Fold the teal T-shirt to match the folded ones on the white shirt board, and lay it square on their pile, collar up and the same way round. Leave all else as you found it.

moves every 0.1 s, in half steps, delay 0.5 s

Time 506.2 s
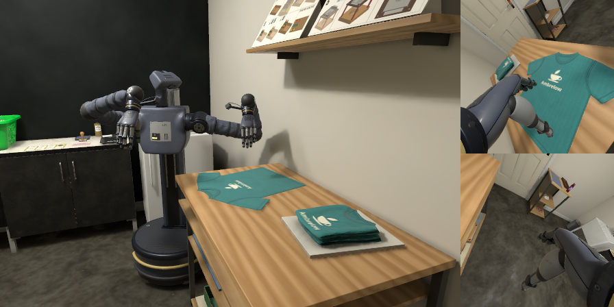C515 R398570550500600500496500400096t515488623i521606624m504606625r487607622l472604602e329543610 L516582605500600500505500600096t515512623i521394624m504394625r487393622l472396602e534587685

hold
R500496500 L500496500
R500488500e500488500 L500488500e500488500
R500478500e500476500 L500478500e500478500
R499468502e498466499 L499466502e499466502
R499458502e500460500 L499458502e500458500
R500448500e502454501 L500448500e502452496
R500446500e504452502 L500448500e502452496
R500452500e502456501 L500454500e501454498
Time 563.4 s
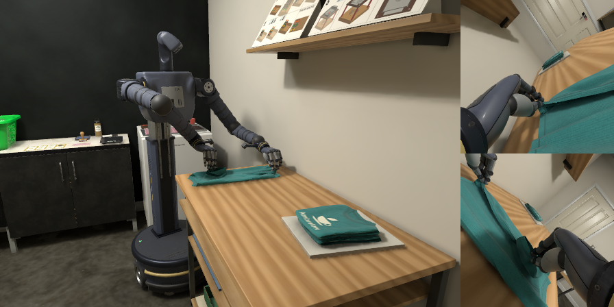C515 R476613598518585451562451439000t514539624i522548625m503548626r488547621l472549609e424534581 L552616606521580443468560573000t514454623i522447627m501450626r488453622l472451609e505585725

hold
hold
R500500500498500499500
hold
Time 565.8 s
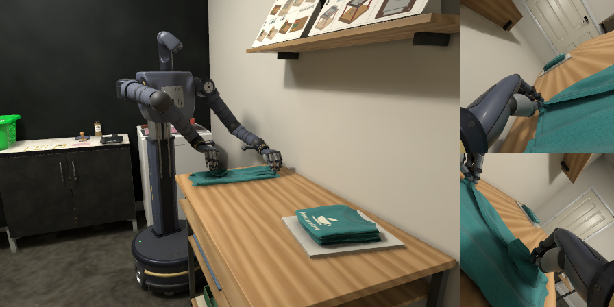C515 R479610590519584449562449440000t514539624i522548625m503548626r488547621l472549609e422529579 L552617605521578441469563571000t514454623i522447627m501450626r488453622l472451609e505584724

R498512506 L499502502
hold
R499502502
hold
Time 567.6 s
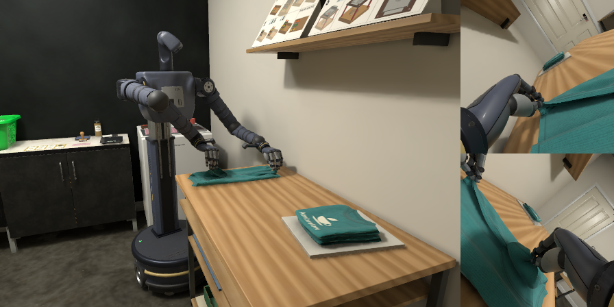C515 R479607589517586453562453437000t514539624i522548625m503548626r488547621l472549609e418528575 L553614604520580444468559574000t514454623i522447627m501450626r488453622l472451609e505585722

R512472468508500501500 L505492489508500501500i497522489
R511474464508500501500 L504494486507500503500t507471481
R512478462506500502500 L504496486507500503500
R513486464506500502500 L504496486506500502500t507470481m504513493
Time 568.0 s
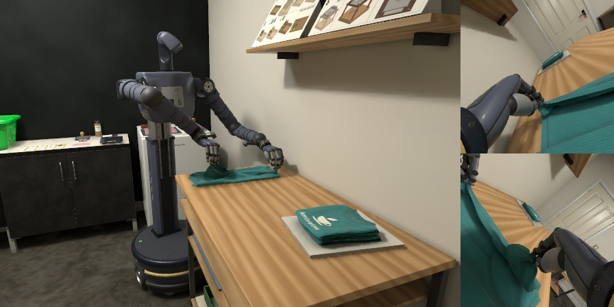C515 R481601584516589457563457435000t514539624i522548625m503548626r488547621l472549609e413523571 L553612603519583447467556576000t514449622i522451625m502450625r488453622l472451609e506585720

R513490464506500502500 L504498486506500502500
R512496466506500502500 L504498486506500502500
R511500465504500500500 L505498489
R510502467504500500500 L505500489503500499500
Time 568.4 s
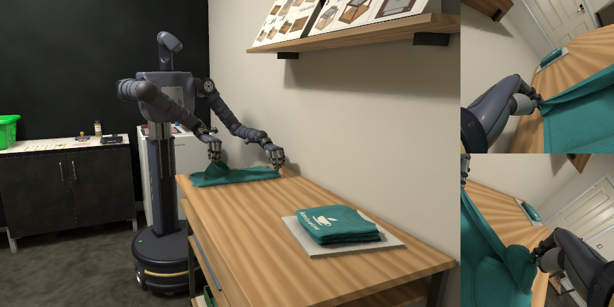C515 R483595577515591461564461433000t514539624i522548625m503548626r488547621l472549609e409517568 L554611600517586452466551579000t513448621i522451625m501450626r488453622l472451609e508585716

R510502472 L505502489504500500500
R510504476502500501500 L503500488
R507506479 L501500492
L500502496
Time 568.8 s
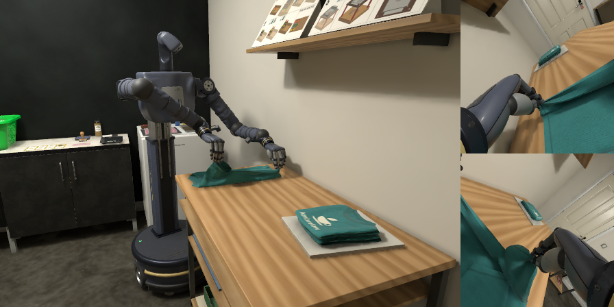C515 R486595569513593465564465432000t514539624i522549625m503548626r488547621l472549609e406515566 L555611597516588455465547581000t513448621i522451625m501450626r488453622l472451609e509584712

hold
R500498500
hold
hold
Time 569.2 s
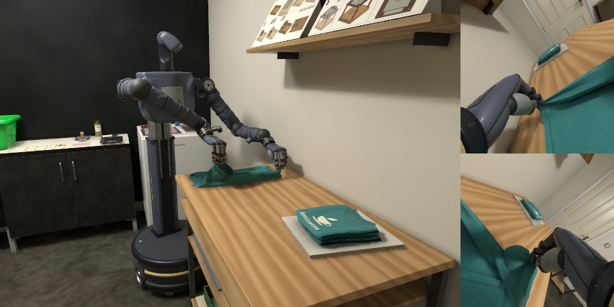C515 R488595564513593466564467431000t514539624i522549625m503548626r488547621l472549609e405516566 L556611595516589457465546582000t513448621i522451625m501450626r488453622l472451609e510584709

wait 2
R498502506 L498500504
R495506511498500499500 L499500506
R493508517 L499500506497500501500
R494508519498500499500 L498502506496500500500
R494510519496500498500 L497504507496500498500
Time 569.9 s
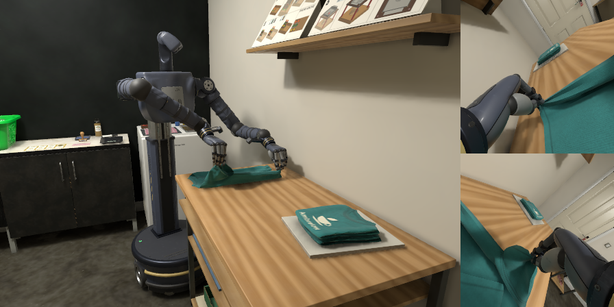C515 R488595564513593466564466431000t514539624i522549625m503548626r488547621l472549609e405516566 L556612595516589457465546582000t513448621i522451625m501450626r488453622l472451609e510584709

R493512521496500498500 L496502509496500498500
R492512523496500498500 L498502510496500498500
R490512522496500500500 L498502510494500498500
R490514522494500499500 L496504509494500498500
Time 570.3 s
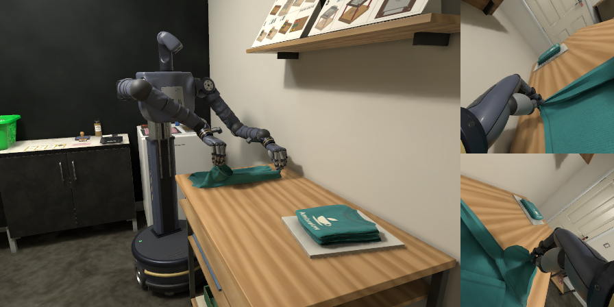C515 R487596566513593465564465432000t514539624i522549625m503548626r488547621l472549609e405517566 L556612596515588456465547581000t513448621i522451625m501450626r488453622l472451609e510584711

R491516525494500498500 L496504509494500498500
R491518526496500498500 L496504509496500498500
R491518526496500498500 L497504512496500498500
R491520526494500498500 L497506512494500498500
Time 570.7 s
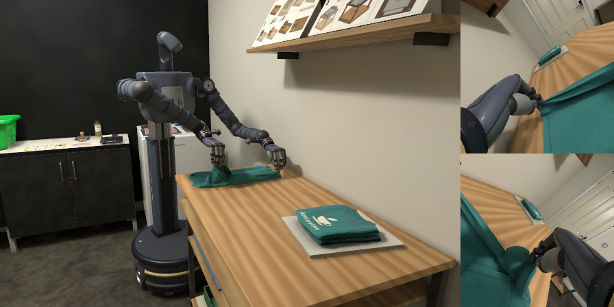C515 R486599571514592463564463433000t514539624i522549625m503548626r488547621l472549609e407519567 L555612598517587453466549580000t513448621i522451625m501450626r488453622l472451609e508585713

R491522525494500498500 L495506511494500498500
R490522524496500498500 L495506511496500498500
R490520524496500498500e520512515 L496506509496500498500
R492520523494500499500e528506521 L496506509494500499500
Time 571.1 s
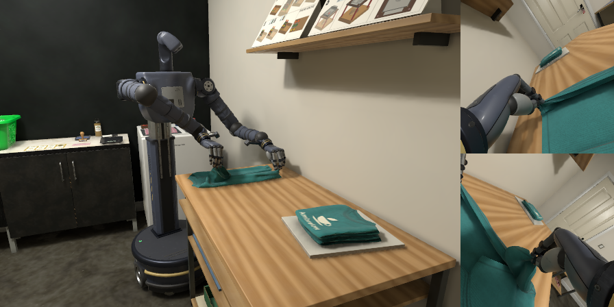C515 R484602576515590460563460434000t514539624i522549625m503548626r488547621l472549609e410523569 L554613599518585450466553578000t513448621i522451625m501450626r488453622l472451609e507585716

R492520523494500499500e528504521 L496506509494500499500
R492518523496500498500e523508518 L496508509496500498500
R493516521496500498500e521508518 L497506507496500498500
R492516518494500498500e524508521 L497504507496500498500
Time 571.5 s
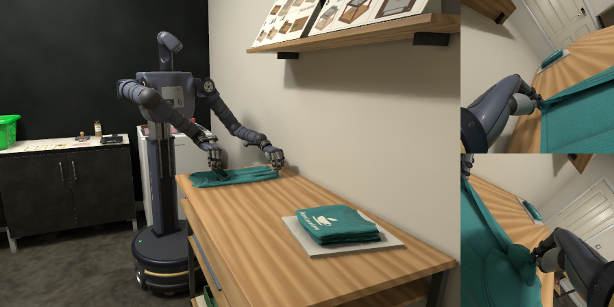C515 R482607581517589457563457435000t514539624i522549625m503548626r488547621l472549609e414527571 L554614602519583448467556576000t513448621i522451625m501450626r488453622l472451609e506585719

R493514517e520510520 L497506507496500498500
R495512517496500498500e515510515 L498506506496500498500
R495512515496500498500e513512514 L498504506496500498500
R494512513496500500500e513510514 L498504506496500498500
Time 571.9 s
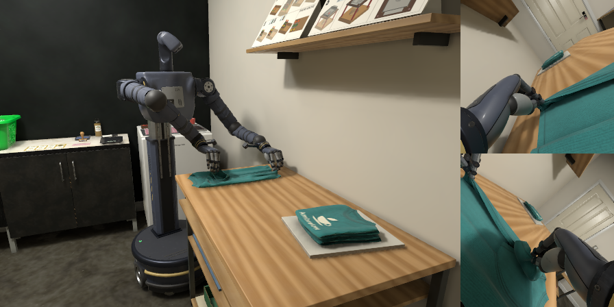C515 R480611586518587453562454437000t514539624i522549625m503547626r488547621l472549609e419529576 L553616604520581444468559574000t513448621i522451625m501450626r488453622l472451609e505585722

R495508511e509508510 L498502504
R497504507498500499500e506504507
hold
L500500500
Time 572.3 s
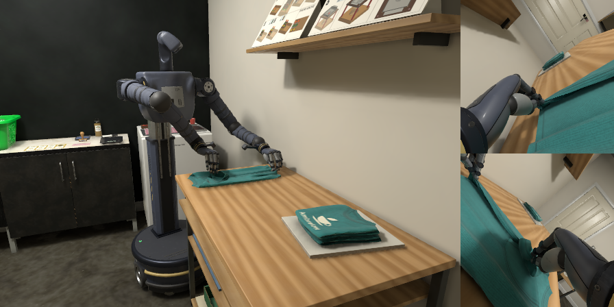C515 R479614589519585451562451439000t514539624i522549625m503547626r488547621l472549609e423531579 L552617605521579442468561572000t513448621i522451625m501450626r488453622l472451609e505585723

hold
hold
R499500502 L499500502
R498502504499498502500 L498500504
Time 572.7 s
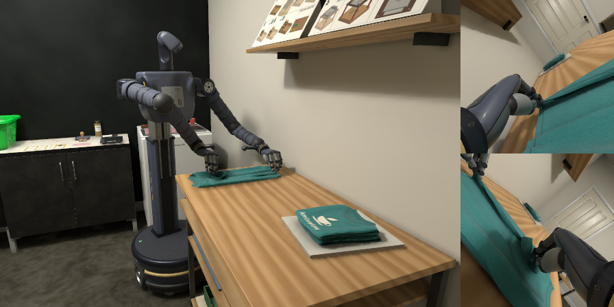C515 R478615591519584449562449440000t514539624i522549625m503547626r488547621l472549609e424532581 L552617605521578441469563571000t513448621i522451625m501450626r488453622l472451609e505584724

R497502507497496501500 L498500506
R496502509495494502500e509496508 L497502507
R493502512495494502500e514494513 L496502509
R494502513495494502500e512496512 L496502509
R495502511497494503500e510496511 L498500510
R495502511497496503500e510496511 L497500507
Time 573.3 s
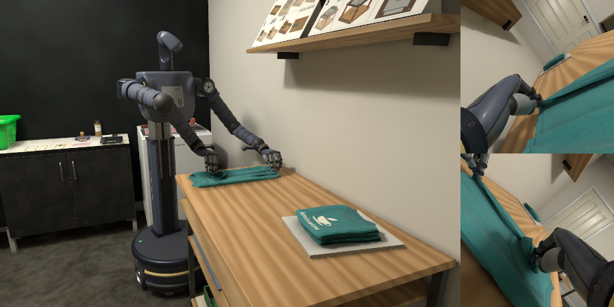C515 R478615591519584449563450441000t514539624i522549625m503547626r488547621l472549609e424532581 L552617606521578441469563571000t513448621i522451625m501450626r488453622l472451609e505584725

R496502509497496501500 L497502507
R494502508497496501500 L497502507
hold
hold
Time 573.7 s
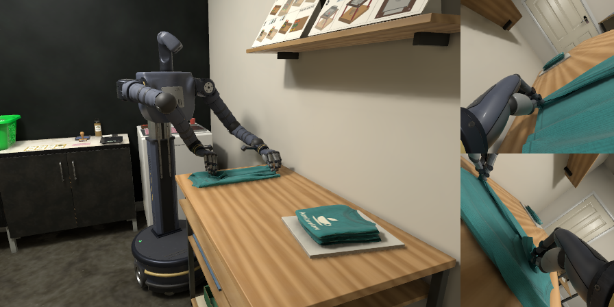C515 R477616594520582446566448445000t514539624i522548625m503547626r488547621l472549609e427531584 L551618608521578441469563571000t513448621i522451625m501450626r488453622l472451609e504584726

hold
hold
hold
Rm503489494l500501500 Lt507471482i497521489m504512493
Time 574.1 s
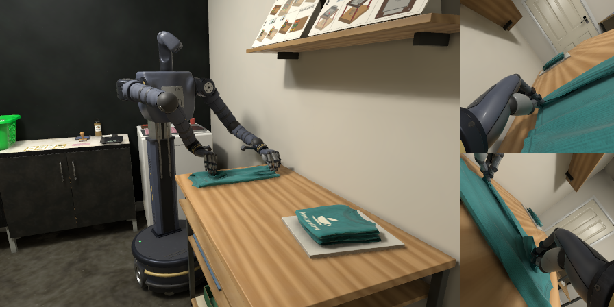C515 R476616596521581445568448448000t514539624i522548625m503547626r488547621l472549609e428531585 L551618609521578441469563571000t513448621i522451625m501450626r488453622l472451609e504584728

Rt504527487i498488494m502496496r499505501l499505500 Lt505484491i498512494m503506496r499495500l499495501
Rt502505497i499505499m501509500r499510500l499513501 Lt503507500i500494500m502494499r499487500l499488501
Rt501490500i499515501m501516500r500516500l500515500 Lt502522503i500486501m501488500r499485501l501486500
Rt501487501i499518501m501517500r501512500 Lt503526504i501485501m501486500r500486500l501488499
Rt501485502i499514500r501509500l501506499 Lt503526504i500488501m502486501r501492500l501494499
Rt500494501i500505500m501504500r500505500l501505500 Lt500509501i499495500m501494500l500495500
Rt500499500i500499499 Lt500501500m501499500
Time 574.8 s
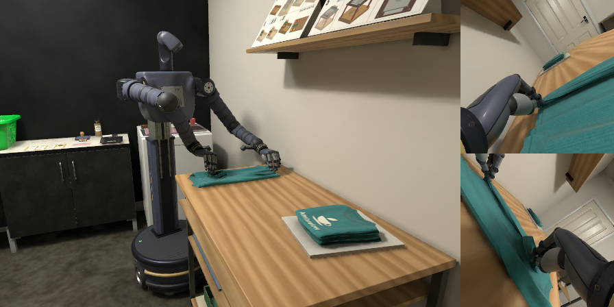C515 R476616596521581445568448448000t514540624i522551625m503551625r487551622l471554610e428531585 L551618609521578441469563571000t513448621i521450625m502448625r487448622l471446610e504584728

Lt500497500
Rm500499500 Lt500498500m500501500
hold
hold
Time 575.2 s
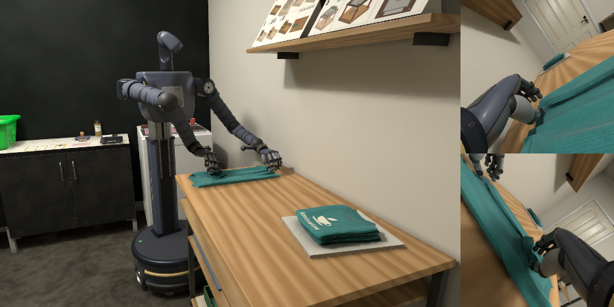C515 R476616596521581445568448448025t515527625i520568626m504567625r488565622l472566609e428531585 L551618609521578441469563571025t515475625i522435626m504433626r488435622l472435609e504584728

hold
R499500508502500501500 L498500506
R498500514504500502500 L495498511502500501500
R496500520506500502500e495506496 L496498514504500502500
R496498520506500502500e492508492 L496498514504500502500
R494498519507500503500e492506492 L494496513504500502500
R494498519509500504500e488508488 L494496515506500502500
